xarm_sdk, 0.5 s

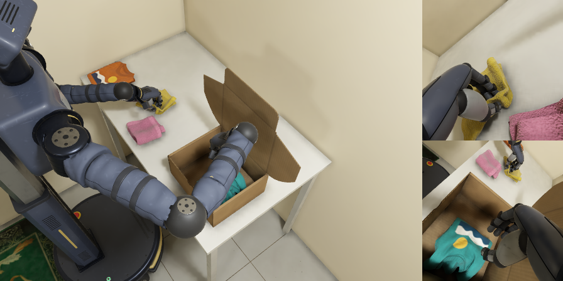R 466 -321 969, 1 -14 -99, -4 99 -14, 30, tips 15 24 124, 21 69 126, 4 70 125, -13 70 121, -28 72 109. L 459 150 805, 9 2 -100, -97 -21 -9, 8, tips 14 -35 124, 21 -58 126, 4 -58 125, -13 -51 121, -27 -53 109. Base. Camera 79 -804 1933, 34 48 -81, 81 -58 0
right.set_servo_cartesian([466.3, -320.6, 968.7, -172.2, 0.1, -177.8])
right.set_gripper_position(267)
right.move_thumb(15.3, 24.3, 124.4)
right.move_index(21.1, 69.4, 125.6)
right.move_middle(4.3, 69.5, 125.4)
right.move_ring(-12.6, 69.8, 121.3)
right.move_little(-27.8, 71.7, 109.2)
left.set_servo_cartesian([458.9, 149.9, 804.6, -174.6, 0.2, -77.9])
left.set_gripper_position(67)
left.move_thumb(14.0, -35.1, 124.5)
left.move_index(21.1, -57.7, 126.1)
left.move_middle(3.5, -57.7, 124.9)
left.move_ring(-12.8, -51.0, 121.1)
left.move_little(-27.4, -52.8, 109.4)
base.move(0.0, 0.0, 0.0)

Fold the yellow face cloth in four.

right.set_servo_cartesian([467.0, -320.4, 968.4, -172.2, 0.0, -177.8])
right.move_thumb(15.2, 24.2, 124.5)
right.move_index(21.1, 69.3, 125.6)
right.move_middle(4.3, 70.1, 125.3)
right.move_ring(-12.6, 69.9, 121.3)
right.move_little(-27.9, 71.4, 109.2)
left.set_servo_cartesian([462.1, 151.0, 801.5, -174.9, 0.2, -77.9])
left.set_gripper_position(0)
left.move_thumb(16.3, -47.5, 120.8)
left.move_index(20.5, -49.0, 123.3)
left.move_middle(3.7, -55.8, 124.1)
left.move_ring(-12.7, -50.2, 121.7)
left.move_little(-27.1, -52.6, 109.4)
